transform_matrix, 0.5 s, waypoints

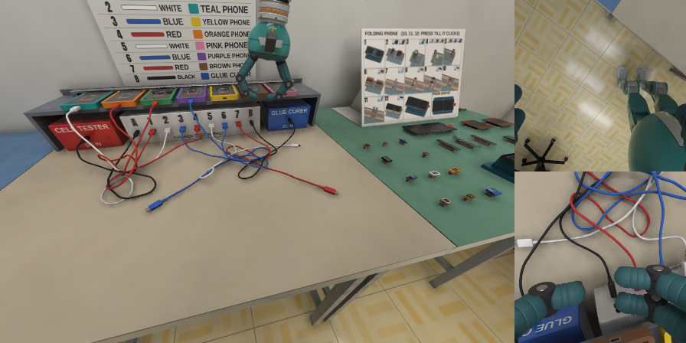R 470 -388 124, 6 12 -99, 70 70 13, 22, tips 0 -20 130, 12 19 131, -12 19 131. L 346 331 490, 0 0 -100, 0 -100 0, 126, tips 0 75 145, 12 -74 147, -12 -74 147. Base. Head -46 39. Camera 168 -61 256, 54 -56 -63, -72 -70 0
right matrix: -0.714 0.698 0.064 0.470 0.699 0.704 0.121 -0.388 0.039 0.131 -0.991 0.124; gripper: 0.022; thumb: 0.000 -0.020 0.130; index: 0.012 0.019 0.131; middle: -0.012 0.019 0.131
left matrix: 1.000 0.000 -0.001 0.346 0.000 -1.000 0.001 0.331 -0.001 -0.001 -1.000 0.490; gripper: 0.126; thumb: 0.000 0.075 0.145; index: 0.012 -0.074 0.147; middle: -0.012 -0.074 0.147
base: 0.000 0.000 0.000
head: -0.800 0.682

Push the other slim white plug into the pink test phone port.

right matrix: -0.033 0.997 0.069 0.426 0.999 0.031 0.026 -0.414 0.023 0.069 -0.997 0.097; index: 0.012 0.019 0.130; middle: -0.012 0.020 0.130
left matrix: 1.000 0.000 0.000 0.346 0.000 -1.000 0.001 0.331 0.000 -0.001 -1.000 0.490
head: -0.798 0.682
